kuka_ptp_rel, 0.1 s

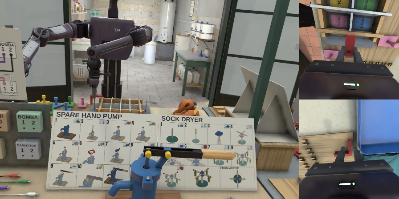R joints 84 40 -124 41 -59 24 -80, 573 -469 71, 0 0 -100, 0 -100 0, 27. L joints 93 -8 -112 99 -68 -1 106, 314 -94 129, 0 0 -100, 100 0 0, 26. Torso joints 834. Base. Camera 1819 78 664, -93 12 -34, 9 99 8

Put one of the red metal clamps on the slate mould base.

R: PTP_REL {A1 0.02, A2 0.03, A3 0.01, A4 0.05, A5 -0.01, A6 -0.03, A7 0.01}
L: PTP_REL {A1 -0.21, A2 -0.07, A3 -0.21, A4 -0.22, A5 0.16, A6 -0.15, A7 -0.14}
L: GRIP(0.0)
